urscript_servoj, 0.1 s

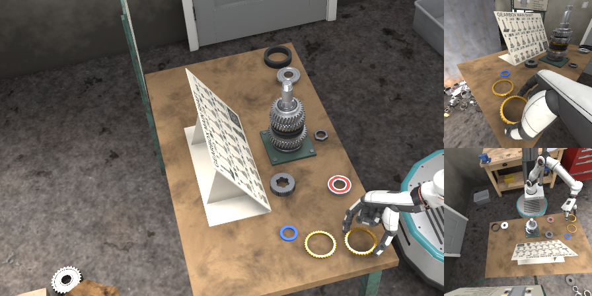R joints -46 20 95 -74 64 126, 656 376 26, 47 32 -82, 57 -82 1, 57, tips 21 14 177, 21 119 178, 9 64 89, -14 60 80, -31 59 73. Torso joints 237. Camera 1065 1255 1510, -4 -66 -75, -98 15 -9
servoj([-0.7952, 0.3528, 1.6497, -1.2885, 1.1206, 2.1909])
rq_move(149)
set_thumb([0.021, 0.014, 0.177])
set_index([0.021, 0.119, 0.178])
set_middle([0.009, 0.064, 0.089])
set_ring([-0.014, 0.060, 0.080])
set_little([-0.031, 0.059, 0.073])
set_torso([0.237])

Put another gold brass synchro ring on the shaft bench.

servoj([-0.7920, 0.3548, 1.6600, -1.2871, 1.1063, 2.2035])
rq_move(177)
set_thumb([0.021, 0.031, 0.176])
set_index([0.022, 0.102, 0.177])
set_middle([0.009, 0.063, 0.089])
set_ring([-0.015, 0.060, 0.079])
set_little([-0.030, 0.059, 0.073])
